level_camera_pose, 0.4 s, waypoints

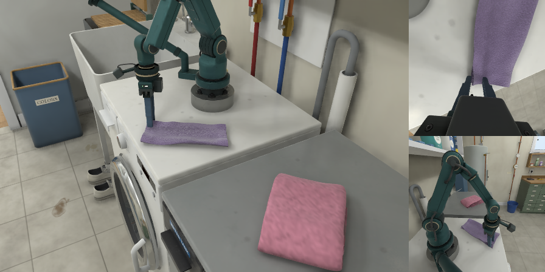R -164 569 871, -1 100 -9, -4 -9 -99, 26. Camera 595, 0 59 81, 100 0 0
R459642468499600491496491401026

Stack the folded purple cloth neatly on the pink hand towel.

R460637468499600492495491400026
